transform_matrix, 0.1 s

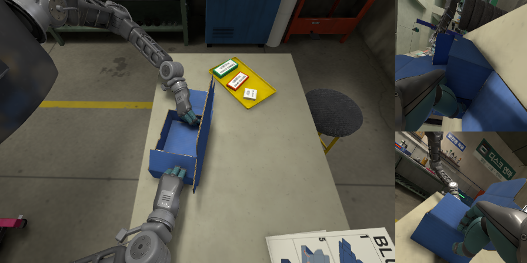R 482 -46 94, -3 48 -87, -5 87 48, 26, tips 15 24 124, 21 64 124, 4 66 124, -12 70 122. L 475 225 23, 64 -11 -76, -13 96 -25, 0, tips 13 -41 123, 21 -51 125, 5 -54 124, -13 -59 121. Base. Camera 603 -172 667, -15 48 -87, 97 26 -2
right matrix: -0.998 -0.050 -0.026 0.482 -0.056 0.874 0.484 -0.046 -0.001 0.484 -0.875 0.094; gripper: 0.026; thumb: 0.015 0.024 0.124; index: 0.021 0.064 0.124; middle: 0.004 0.066 0.124; ring: -0.012 0.070 0.122
left matrix: -0.755 -0.134 0.642 0.475 -0.260 0.960 -0.106 0.225 -0.602 -0.246 -0.760 0.023; gripper: 0.000; thumb: 0.013 -0.041 0.123; index: 0.021 -0.051 0.125; middle: 0.005 -0.054 0.124; ring: -0.013 -0.059 0.121
base: 0.000 0.000 0.000

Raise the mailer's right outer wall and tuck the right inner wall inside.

right matrix: -0.998 -0.056 -0.012 0.479 -0.057 0.942 0.332 -0.024 -0.007 0.332 -0.943 0.085; gripper: 0.031; index: 0.022 0.070 0.126; middle: 0.004 0.071 0.126; ring: -0.012 0.071 0.122
left matrix: -0.763 -0.140 0.631 0.472 -0.262 0.959 -0.104 0.227 -0.591 -0.245 -0.769 0.016; thumb: 0.022 -0.077 0.103; index: 0.019 -0.029 0.114; middle: 0.005 -0.043 0.118; ring: -0.012 -0.051 0.117
base: 0.000 0.000 -0.001
